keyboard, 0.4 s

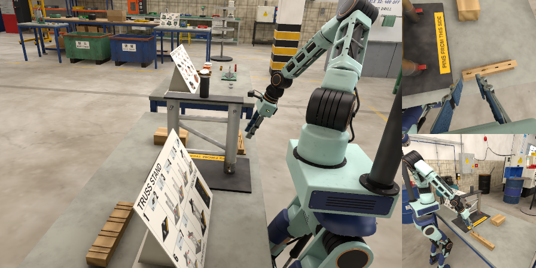R 244 548 1219, -35 92 19, 4 -19 98, 40. Base. Camera 671, 2 42 91, 100 -4 0

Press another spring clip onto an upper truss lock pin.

> a3 f14 w3 e1
